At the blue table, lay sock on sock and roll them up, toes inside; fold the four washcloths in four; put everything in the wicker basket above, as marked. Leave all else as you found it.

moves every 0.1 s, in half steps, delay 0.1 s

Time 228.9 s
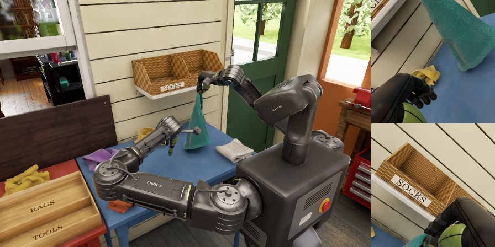C527 R517597526474586543455449573000t516539625i521555627m504553626r488547622l472549609e593620507 L483650488486598515505516401049t515485624i521421625m504421625r487421622l472418609e448612393

R502484499503504501500 L522492498495510525500e512476526
R502482499503504501500 L523494499493512526500e515478531
R501482497502504499500 L525494498493512526500
R499482498503504498500 L527492497494512528500
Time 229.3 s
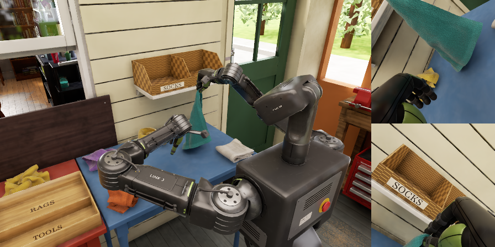C527 R516595527475585546457448574000t516539625i521555627m504553627r488547622l472549609e591618507 L486649488469594512495511401049t515485624i521421625m504421625r487420622l472418609e450607398

R499484498504504500500 L527494497494512528500
R499486498503504501500 L528494499494514528500
R499484498503506501500 L528494499494514528500
R501484497504508500500 L529494498497512528500
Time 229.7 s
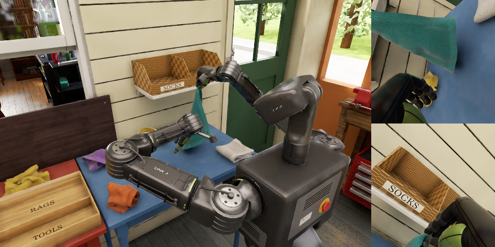C527 R516591527477584548460447574000t516539625i521555627m504553627r488547622l472549609e589614506 L491648487450586512482503402049t515485624i521421625m504421625r487420622l472418609e455602407

R501484497504508500500 L531496497499512529500
R499486498504510500500 L531494497501512528500
R498486497504510500500 L531494497501512528500
R496484498504510500500 L533496496503512527500
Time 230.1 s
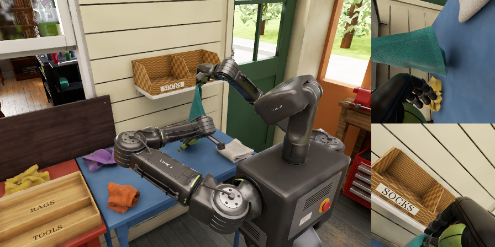C527 R516589527481583552464445575000t516539625i521555627m504553627r488547622l472549609e587612505 L496647487436575516474498404049t515485624i521421625m504421625r487420622l472418609e459599412

R496486498503512498500e491478494 L536496496504514528500
R499486498503512498500e493470493 L535496499502514529500
R499486498504510500500e496472493 L535496499501512528500
R499488498504510500500e493476493 L534498497503512527500
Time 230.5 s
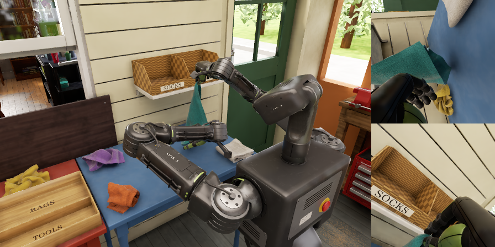C527 R515586527486582556469443576000t516539625i521555627m504553627r488547622l472549609e585607503 L503646487423559525465494407049t515485624i521421625m504421625r487420622l472418609e465596420

R498488497503512498500e492476491 L535496499504512528500
R496488498505512497500e492476491 L533498500502512529500
R497488499506510498500e495476492 L532500501501514528500
R499490498504510500500e495478492 L530500502506514527500
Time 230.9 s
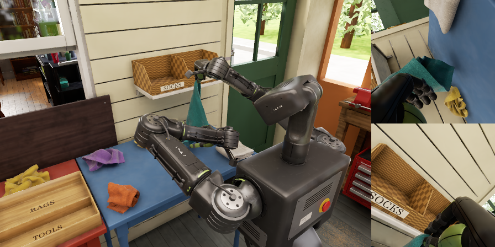C527 R514584527492580559475441577000t516539625i521555627m504553627r488547622l472549609e583601502 L510645488415541533458487410049t515485624i521421625m504421625r487420622l472418609e474593427

R498492497503512498500e491478489 L528500503507512526500
R496490498503512498500e490476488 L528500503507512526500
R498490497504512500500e490478488 L527500504508512528500
R499492498504512500500e490480488 L527502504509512525500
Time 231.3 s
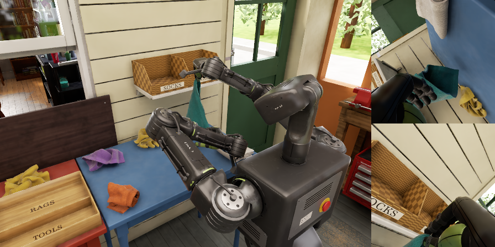C527 R514582527498579562481439577000t516539625i521555627m504553627r488547622l472549609e582596499 L516644489413522543453482414049t515485624i521421625m504421625r487420622l472418609e482591433

R499492498503512498500e490480488 L525500505509510525500e531508523
R498494497503512498500e488484489 L520500506508510523500e517522520
R498496497503510498500 L518502505507510519500e510526515
R499496498502508499500e494488490 L514502503505508516500e508526512
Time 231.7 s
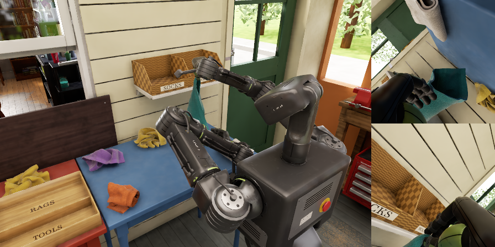C527 R514581527505577564487437577000t516539625i521555627m504553627r488547622l472549609e580592497 L521644491414502552449478417049t515485624i521421625m504421625r487420622l472418609e489593438

R499494498502506499500e498482489 L514502503504506514500e506520510
R501494497503506501500e499484491 L511500502506506513500e506516510
R501496497503504501500e498488494 L510500501504504510500e502516506
R501496497502504499500e500490496 L507498500502502506500e498516504
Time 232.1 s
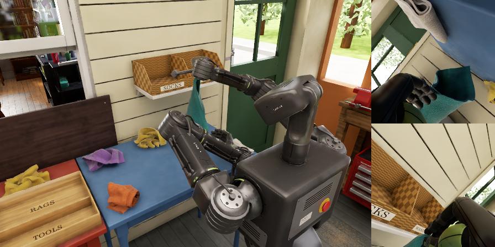C527 R513580527509576564491436577000t516539625i521555627m504553627r488547622l472549609e579589495 L524644493418490556447475419049t515485624i521421625m504421625r487420622l472418609e490598440

R499498498e498494497 L504498500502502506500e494514502
hold
hold
hold
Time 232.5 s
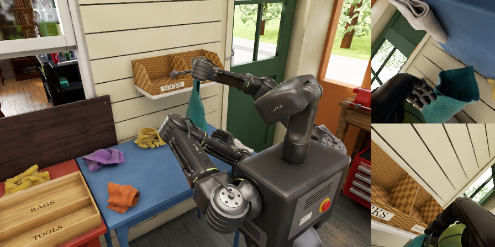C527 R513580527511576565492436576000t516539625i521555627m504553627r488547622l472549609e579588494 L525644493419487557447474419049t515485624i521421625m504421625r487420622l472418609e490601441

hold
hold
hold
L504498502500498500500t500489500i500511500m500512500r500512500l500512500e502510503
L512498507500496500500i500512500e507520507
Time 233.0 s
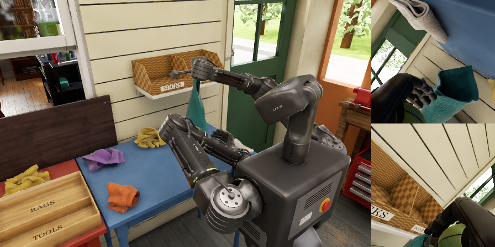C527 R513580527511576565492436576000t516539625i521555627m504553627r488547622l472549609e579588494 L525644493419487557447474419049t515485624i521421625m504421625r487420622l472418609e490601441

L519498514499492503500t500496500i500501500m500500499r500505500l500505500e513534513
L523498521499486503500t501487498i500505499m500501499r500502500l500502500e523544518
L523498525499484503500t500499500i500502500m500502500e529546519
L523498528498484504500t501489498i500508499m500507500e528546518
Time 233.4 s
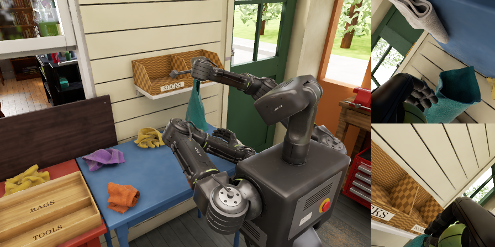C527 R513580527511576565492436576000t516539625i521555627m504553627r488547622l472549609e579588494 L528644496416486552453473416031t515474624i521429625m504428625r487430622l472428609e493607443

L520496532499482506500t500503501i500501501m500503501e534542516
L517496534497480507500t500494499i500502500m500501500e539544516
L514496536495480508500t499505501i500498500e537542514
L509494540497480507500e540534510
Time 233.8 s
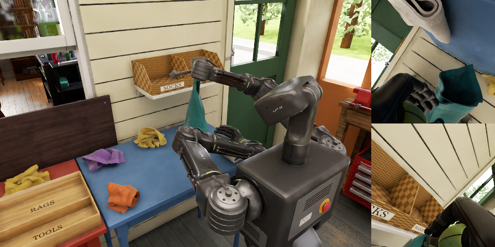C527 R513581527511576565492436576000t516539625i521555627m504553627r488547622l472549609e579588494 L533644503410483540466470411021t515469624i521434625m504433625r487432622l472430609e500617447

L501498535497482507500e533534507
L491492530497486507500e515528502
L480492517498492504500e496524498
L474490507e480520494
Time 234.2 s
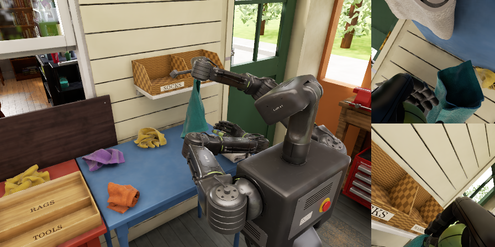C527 R513580527511576565492436576000t516539625i521555627m504553627r488547622l472549609e579588494 L533643511406479527481466408025t514473624i521433625m504433625r487432622l472430609e508624449

L475492502e477518493
L483494499e479514492
L492496498
hold
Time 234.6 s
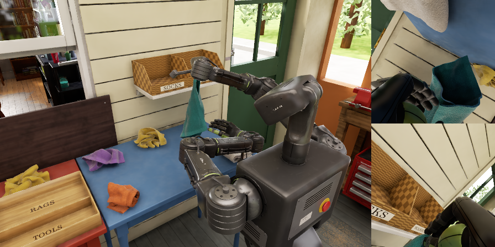C527 R513580527511576565492436576000t516539625i521555627m504553627r488547622l472549609e579588494 L528642513406479526482466408025t514473624i521433625m504433625r487432622l472430609e504628448

hold
hold
hold
hold
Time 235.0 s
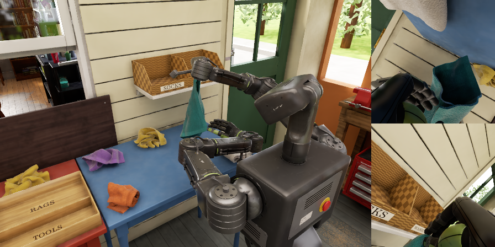C527 R513580527511576565492436576000t516539625i521555627m504553627r488547622l472549609e579588494 L528642513406479526482466408025t514473624i521433625m504433625r487432622l472430609e503628448

hold
hold
L493496500
L487496501e491512496
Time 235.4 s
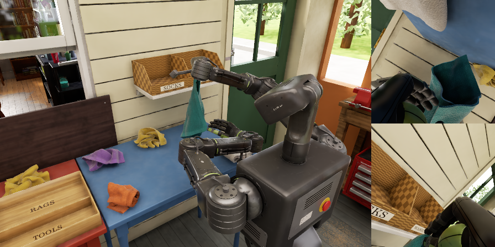C527 R513580527511576565492436576000t516539625i521555627m504553627r488547622l472549609e579587494 L528642513406479526482466408025t514473624i521433625m504433625r487432622l472430609e503628447

L481494503e484518494
L478494502e481514493
L479494504e484510494
L485494502e490512495
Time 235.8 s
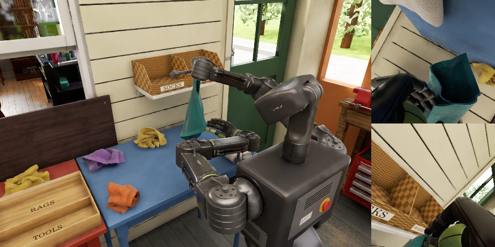C527 R513580527511576565492436576000t516539625i521555627m504553627r488547622l472549609e579588494 L524641514406479526482466408025t514473624i521433625m504433625r487432622l472430609e500631446

L491496501
hold
hold
hold
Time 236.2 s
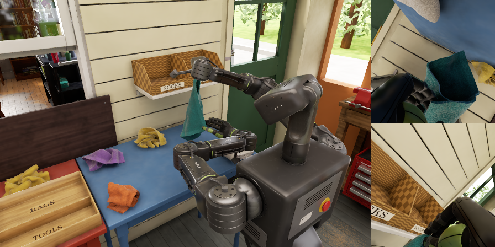C527 R513580527511576565492436576000t516539625i521555627m504553627r488547622l472549609e579588494 L522641515406479526482466408025t514473624i521433625m504433625r487432622l472430609e499632446

hold
Lt501496500i500503500m500504500r500506500l500505500
hold
Lt500496500i500503500m500504500r500506500l501506500
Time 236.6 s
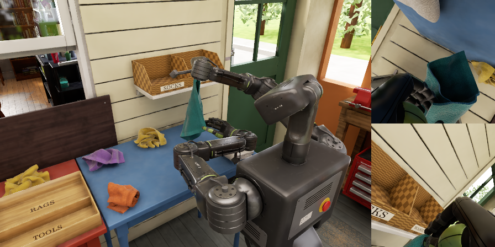C527 R513580527511576565492436576000t516539625i521555627m504553627r488547622l472549609e579588494 L522641515406479526482466408022t515471624i521434625m504435625r487435622l472433609e499632446

Lt500497500i500503500m500505500r500506500l501506500
Lt500497500i500503500r500506500l500506500
Lt500497500i500503500m500505500r500506500l500505500
Lt500496500i500503500m500505500r500506500l500505500
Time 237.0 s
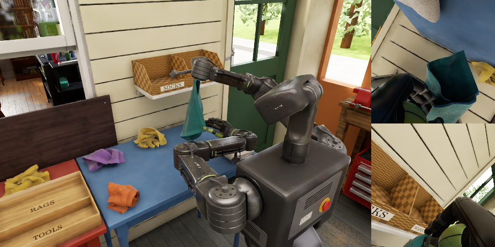C527 R513580527511576565492436576000t516539625i521555627m504553627r488547622l472549609e579588494 L522641515406479526482466408013t515467624i521438625m504441625r487443622l472440609e499632446

Lt500496500i500503500m500505500r500506500l500506500
Lt500496500i500503500m500505500r500506499l500506500
Lt500496500i500504500m500505500r500506499l500506500
Lt500496500m500505500l500505500
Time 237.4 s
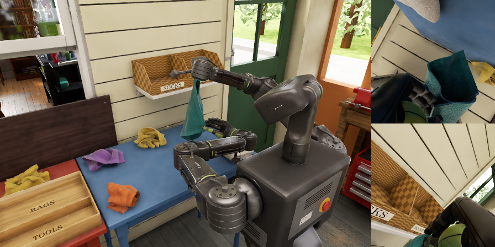C527 R513580527511576565492436576000t516539625i521555627m504553627r488547622l472549609e579588494 L522641515406479526482466408004t515463624i521442625m504447625r487450622l472447610e499632446

Lt500495500i500504500m500505500r500502500
Lt500494500i500505500m500506499
Lt500496500i500506500
Lt500497498i500507499
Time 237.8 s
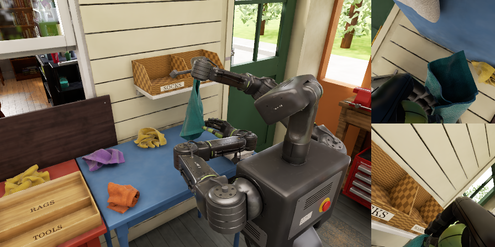C527 R513580527511576565492436576000t516539625i521555627m504553627r488547622l472549609e579588494 L522641515406479526482466408002t515463626i521443626m504449627r487453621l472451610e499632446

Li500509498
Lt501488497i500506498
Lt502475492i499510495m501507496
Lt504464486i498515493m501510495
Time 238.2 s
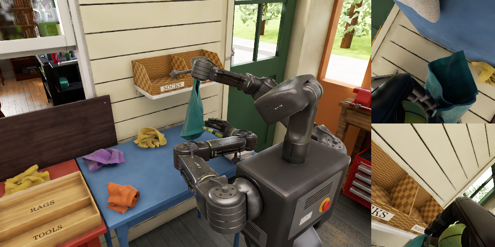C527 R513580527511576565492436576000t516539625i521555627m504553627r488547622l472549609e579588494 L522641515406479526482466408001t515465626i521447626m504450627r487453621l472451610e499632446

Lt504463482i498519491m501512493
hold
Lt506464483
hold
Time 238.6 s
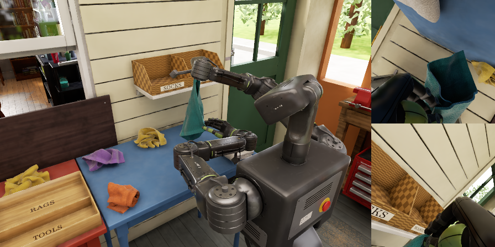C527 R513580527511576565492436576000t516539625i521555627m504553627r488547622l472549609e579588494 L522641515406479526482466408000t516461625i523446626m501450627r487453621l472451610e499632446

hold
hold
hold
hold
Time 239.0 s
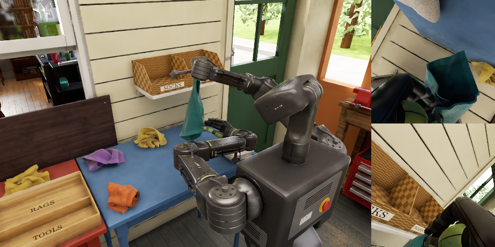C527 R513580527511576565492436576000t516539625i521555627m504553627r488547622l472549609e579588494 L522641515406479526482466408000t516461625i524446626m501450627r487453621l472451610e499632446

hold
hold
hold
hold
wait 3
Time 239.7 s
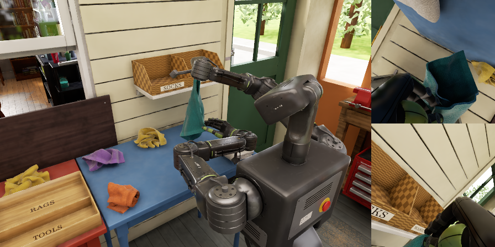C527 R513580527511576565492436576000t516539625i521555627m504553627r488547622l472549609e579588494 L522641515406479526482466408000t516461625i524446626m501450627r487453621l472451610e499632446

hold
L497496495
R503498498 L490496492501502497500e486514492
R503498498498498501500 L485494491500504493500e479518490
R503498498497496499500 L480492487501504490500e473516487
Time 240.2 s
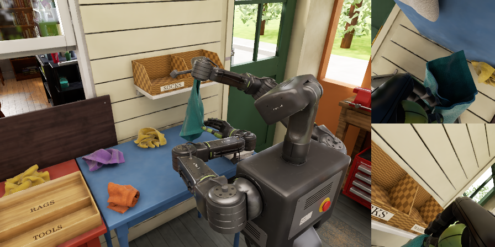C527 R514580527510576564492436577000t516539625i521555627m504553627r488547622l472549609e579588494 L520640514406482528480466408000t516461625i524446626m501450627r487453621l472451610e496634444

R503498498497494499500 L475490483500504488500e466512484
R506498498497494502500e515494505 L469490482500504486500e459506481
R507498500496494500500e519490504 L464488480501506483500
R508498502496494500500 L460486478501508483500
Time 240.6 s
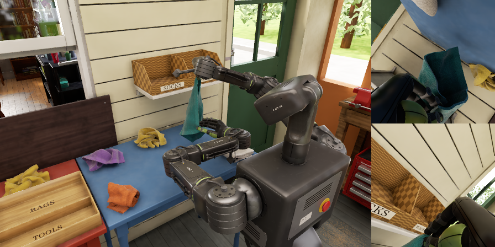C527 R514581528507577563489438578000t516539625i521555627m504553627r488547622l472549609e581587495 L515639511405490531474469409000t517459625i524445626m502452626r487453621l472451610e490636441

R507500500494492502500e524494508 L455484474500508478500i495520491
R509502499494490502500 L454482472501508476500m503509495
R512502500494490502500e528496511 L452480474500510474500
R513504501491490501500e527496509 L453478475500510474500
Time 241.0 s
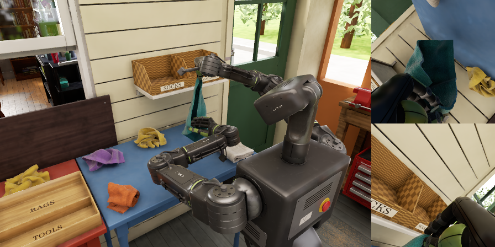C527 R516581528503580560484441579000t516539625i521555627m504553627r488547622l472549609e586586497 L505636506407506537463474411000t517459625i525445627m503452626r487453621l472451610e478636434

R510502501491490501500 L456476476500510474500m501510494
R510502501491490501500 L460478478499512472500
R513504501494490502500 L462478481499512472500
R513504501494490502500 L463476483497514473500
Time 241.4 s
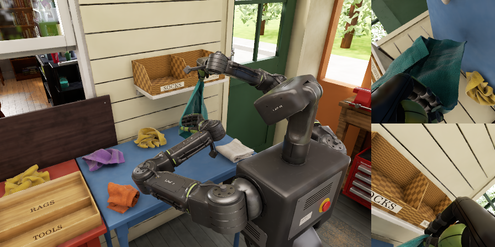C527 R518583528497584554477447581000t516539625i521555627m504553627r488547622l472549609e593587500 L495632501416527546449484416000t518459625i525445627m505451626r487452622l472451610e465637421

R515504502493492500500 L464476485494516473500
R515504502491492501500 L464476485493516474500
R515506502491492501500 L465476487494514473500r501505498
R515506502493492500500 L465474487494514473500
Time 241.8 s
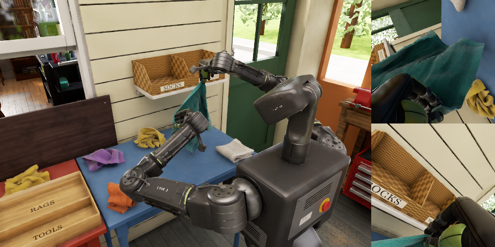C527 R520585528493587549472451583000t516538625i521554627m504553627r488547622l472549609e596589502 L490627499427542554437491423000t518458625i525444627m505451626r487451622l472451610e459636414

R518506503493494500500 L466476488494514473500
R519506504493494500500 L465476489494514473500r502506497
R517506504493492500500 L466476491494514473500
R517508504493492500500 L467476490494514473500
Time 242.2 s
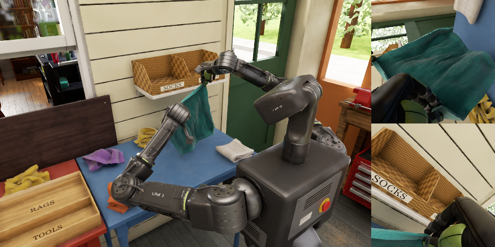C527 R521589528490590543465457583000t518539625i521554627m504551625r488547622l472549609e600592504 L484621497447558561426503433000t517458625i525444627m505450626r487448623l472451610e453634405

R518508505493494500500 L469478492493514474500r501508496
R517510504491494501500 L470478493492512472500r501508496
R517510504493494500500i498477490m500496498 L472478494488514474500
R516510506494494499500 L472478494486516478500r502509496
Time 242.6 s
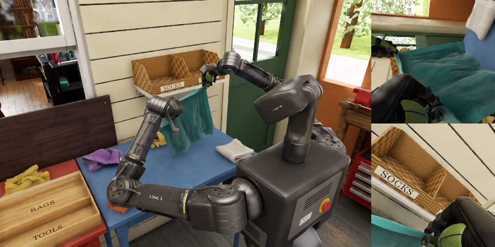C527 R523592528488592537460461583000t519540625i521555627m505543621r488547622l472549609e603594505 L481616496465569564420513441000t517458625i525444627m505450627r487446624l472451610e452633403

R516510506494496499500 L473478496485516481500
R515512505492496498500 L473480496485516481500
R515514505492496498500 L475478495485518481500r501510495
R515514505494496499500 L476478496484518482500t502469484
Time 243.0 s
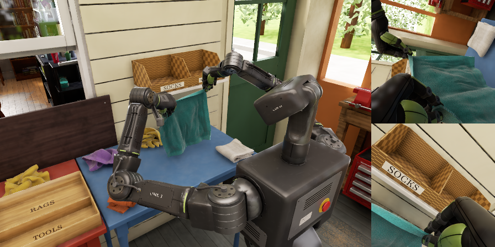C527 R523595528486594531456466583000t519541625i522556627m505542621r488547622l472549609e605597507 L478611495485578560414520453000t517458625i525444627m505449627r487443625l472451610e453629405

R515516505494496499500 L479478497484516482500
R515516505493496497500 L482480497485514484500r501511495
R513514506493496497500 L482482497488512484500r501511495
R512512504496496498500e514506503 L485484498489512486500e506468513
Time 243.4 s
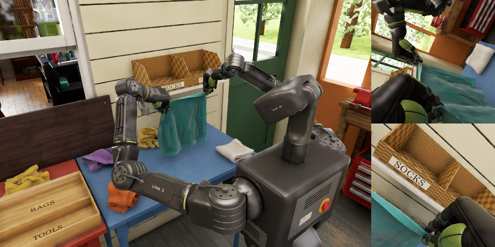C527 R524599527486595526451470582000t519543624i522557627m505542621r488547622l472549609e607600508 L476607495504585552411526464000t517458625i525444627m505449627r488442625l472451610e455624411

R512512504496498498500e515502502 L486486497490510488500
R512510504496498498500e511506502 L489486498492506491500r501511495
R510508505 L489490498493504493500
R509508504497500499500 L491490496494504494500
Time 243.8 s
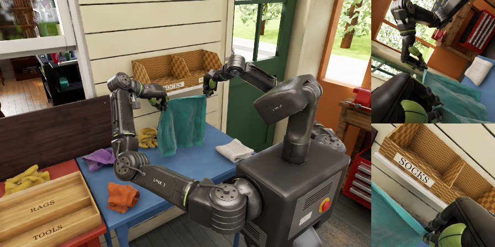C527 R525602527485596523448473581000t518545624i522558628m505542621r488547622l472549609e609602508 L475604494517588545410532471000t517457625i525444627m505449627r488441624l472451610e457617415

R508506505 L493494497495502496500r500510495
R508504505499500498500 L494494499496500498500
R509502504
Lr501509496
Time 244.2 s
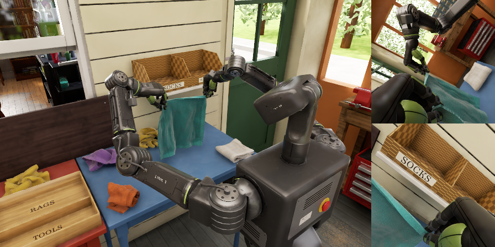C527 R525603527485596522447474581000t518545624i522558628m505542621r488547622l472549609e610602509 L475603495521588543410534473000t517457624i525444627m505449627r487441624l472451610e459615417

L493500497
hold
hold
hold
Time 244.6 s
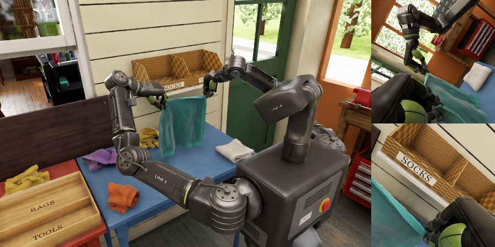C527 R525603527485596522447474581000t518545624i522558628m505542621r488547622l472549609e610602509 L474603494521588543410534473000t517457624i525444627m505449627r488441624l472451610e459615417

hold
hold
hold
hold
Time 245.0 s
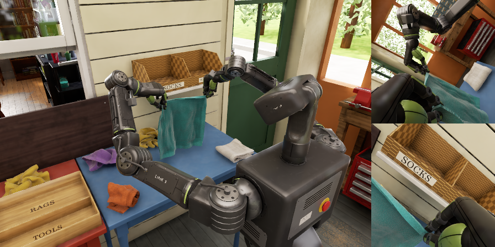C527 R525603527485596521447474581000t518545624i522558628m505542621r488547622l472549609e610602509 L474603495521588543410534473000t517457624i525444627m505449627r488441624l472451610e459615417

hold
hold
hold
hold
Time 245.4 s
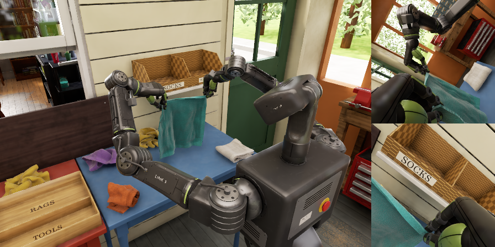C527 R525603527485596521447474581000t518545624i522558628m505542621r488547622l472549609e610602509 L474603495521588543410534473000t517457624i525444627m505449627r488441624l472451610e459615417

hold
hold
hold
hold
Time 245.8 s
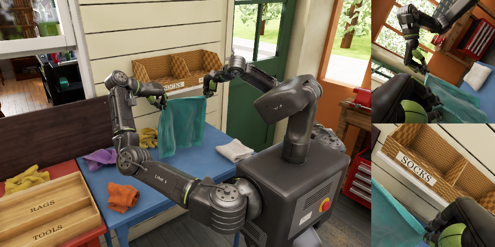C527 R525603527485596521447474581000t518545624i522558628m505542621r488547622l472549609e610602509 L474603495521588543410534473000t517457624i525444627m505449627r488441624l472451610e459615417

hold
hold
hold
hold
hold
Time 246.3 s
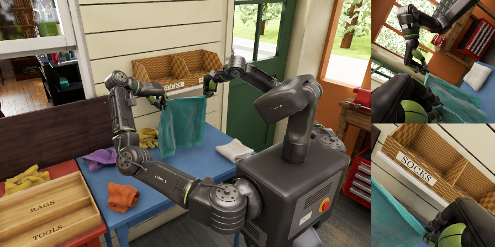C527 R525603527485596521447474581000t518545624i522558628m505542621r488547622l472549609e610602509 L474603495521588543410534473000t517457624i525444627m505449627r488441624l472451610e459615417

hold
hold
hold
R507504507 L494502499
R504508510 L493506504
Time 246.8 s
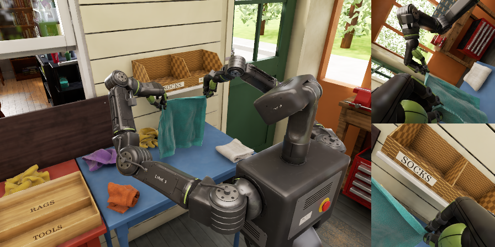C527 R525603527485596522447474581000t518545624i522558628m505542621r488547622l472549609e610603509 L474603495521588543410534473000t517457624i525444627m505449627r488441624l472451610e459615417

R500512514 L492512510499498498500
R497516518 L491516513498498497500
R494522520501504497500 L492522514498498497500
R490524518 L498526515498500497500
